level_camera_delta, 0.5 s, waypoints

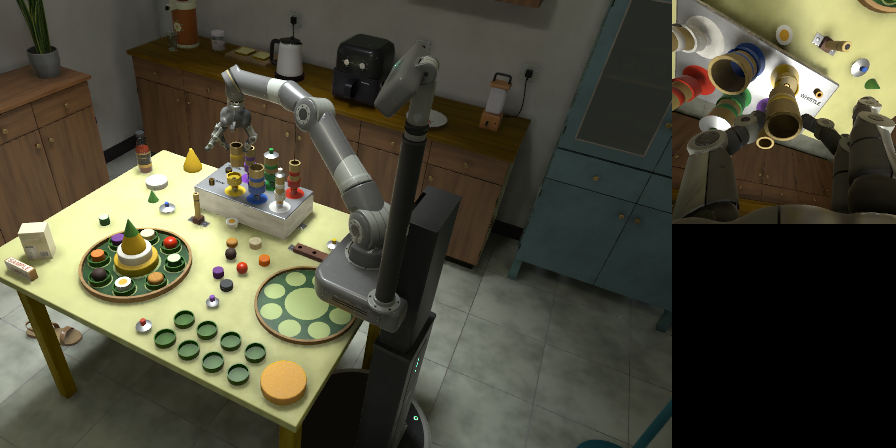R -310 972 1741, -5 99 10, -100 -5 2, 44, tips 0 -36 176, 30 103 173, 0 32 178, -30 95 176. Base. Camera 2133, 5 60 80, 100 -8 0

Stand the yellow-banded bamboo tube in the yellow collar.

R486540502501494501485t500509498i500505496m500488497r500500500 B500500500
